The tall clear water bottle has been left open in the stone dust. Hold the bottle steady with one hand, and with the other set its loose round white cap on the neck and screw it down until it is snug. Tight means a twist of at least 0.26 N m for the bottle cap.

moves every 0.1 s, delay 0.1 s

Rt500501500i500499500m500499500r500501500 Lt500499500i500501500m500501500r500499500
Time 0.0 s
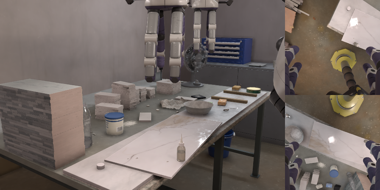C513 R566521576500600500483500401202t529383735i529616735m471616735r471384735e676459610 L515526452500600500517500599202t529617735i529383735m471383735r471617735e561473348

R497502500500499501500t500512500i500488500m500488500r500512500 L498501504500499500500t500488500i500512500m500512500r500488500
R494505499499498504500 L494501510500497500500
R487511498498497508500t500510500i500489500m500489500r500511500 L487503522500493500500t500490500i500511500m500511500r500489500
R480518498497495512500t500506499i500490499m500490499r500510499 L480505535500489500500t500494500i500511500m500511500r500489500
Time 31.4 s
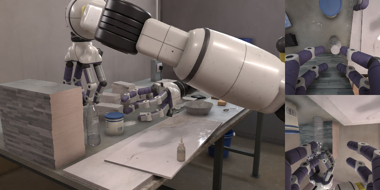C513 R489586560417519447554500416090t530442734i529558734m471558734r471442734e669569648 L439573551500600500581500441053t530539734i529461734m471469732r471531732e486499444

Lm500493501r500507501
Lr500503501
L500498500m500499500
L501494501
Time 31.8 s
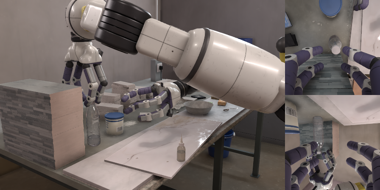C513 R489586560417519447554500416090t530442734i529558734m471558734r471442734e669569648 L439573551500600500581500441058t530542734i529458735m471459734r471541734e486499444

L504485502
L506474504
L509468505
L513466506
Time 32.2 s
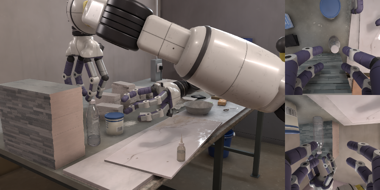C513 R489586560417519447554500416090t530442734i529558734m471558734r471442734e669569648 L440567552500600500581500441058t530542734i529458735m471459734r471542735e487497444

L515472505e505489506
L514476505
L510484503
L506491502
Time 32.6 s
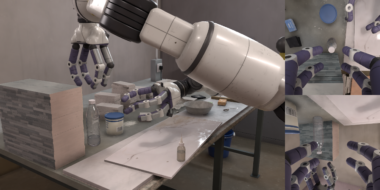C513 R489586560417519447554500416090t530442734i529558734m471558734r471442734e669569648 L446554554500600500581500441058t530542734i529458735m471459734r471542735e490491446

L503495501
L502498501
hold
hold
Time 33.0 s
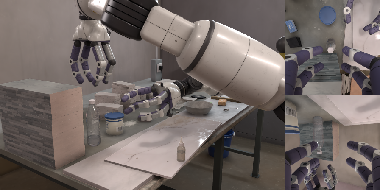C513 R489586560417519447554500416090t530442734i529558734m471558734r471442734e669569648 L448552554500600500581500441058t530542734i529458735m471459734r471542735e491490447

hold
hold
hold
hold
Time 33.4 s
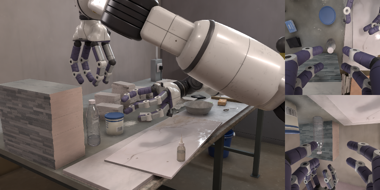C513 R489586560417519447554500416090t530442734i529558734m471558734r471442734e669569648 L448552554500600500581500441058t530542734i529458735m471459734r471542735e491490447

hold
hold
hold
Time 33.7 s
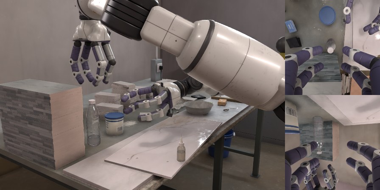C513 R489586560417519447554500416090t530442734i529558734m471558734r471442734e669569648 L448552554500600500581500441058t530542734i529458735m471459734r471542735e491490447

hold
hold
hold
hold
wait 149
done
